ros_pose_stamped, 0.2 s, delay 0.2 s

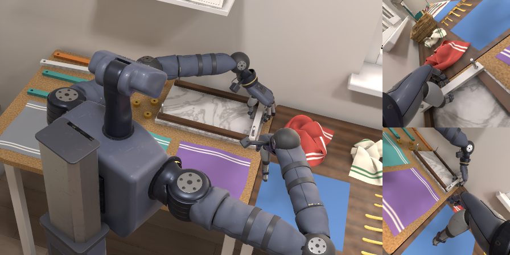R 405 -245 932, 0 0 -100, 74 67 0, 96, tips 15 -12 123, 21 106 124, 4 106 125, -13 107 122, -28 104 102. L 670 -69 826, -1 0 -100, -34 94 0, 26, tips 15 -26 124, 20 -67 125, 4 -66 124, -13 -67 122, -28 -67 110. Base. Camera -675 -733 2144, 59 42 -69, 63 -77 8
right_pose: {position: {x: 0.4052, y: -0.2450, z: 0.9317}, orientation: {x: -0.408, y: -0.913, z: 0.000, w: 0.001}}
right_gripper: {position: 0.0960}
right_thumb: {thumb_x: 0.0150, thumb_y: -0.0120, thumb_z: 0.1231}
right_index: {index_x: 0.0211, index_y: 0.1056, index_z: 0.1242}
right_middle: {middle_x: 0.0040, middle_y: 0.1063, middle_z: 0.1253}
right_ring: {ring_x: -0.0125, ring_y: 0.1067, ring_z: 0.1216}
right_little: {little_x: -0.0281, little_y: 0.1044, little_z: 0.1022}
left_pose: {position: {x: 0.6697, y: -0.0690, z: 0.8255}, orientation: {x: 0.172, y: -0.985, z: 0.000, w: 0.004}}
left_gripper: {position: 0.0260}
left_thumb: {thumb_x: 0.0152, thumb_y: -0.0255, thumb_z: 0.1244}
left_index: {index_x: 0.0204, index_y: -0.0668, index_z: 0.1253}
left_middle: {middle_x: 0.0036, middle_y: -0.0662, middle_z: 0.1245}
left_ring: {ring_x: -0.0131, ring_y: -0.0673, ring_z: 0.1218}
left_little: {little_x: -0.0276, little_y: -0.0675, little_z: 0.1096}
base: {forward: 0.0000, left: 0.0000, turn_left: 0.000}

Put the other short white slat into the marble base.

right_pose: {position: {x: 0.4051, y: -0.2447, z: 0.9318}, orientation: {x: -0.408, y: -0.913, z: 0.000, w: 0.000}}
left_pose: {position: {x: 0.6691, y: -0.0679, z: 0.8295}, orientation: {x: 0.173, y: -0.985, z: 0.001, w: 0.004}}
left_gripper: {position: 0.0265}
left_thumb: {thumb_x: 0.0154, thumb_y: -0.0257, thumb_z: 0.1245}
left_index: {index_x: 0.0206, index_y: -0.0678, index_z: 0.1253}
left_middle: {middle_x: 0.0036, middle_y: -0.0670, middle_z: 0.1255}
left_ring: {ring_x: -0.0121, ring_y: -0.0685, ring_z: 0.1218}
left_little: {little_x: -0.0276, little_y: -0.0701, little_z: 0.1095}
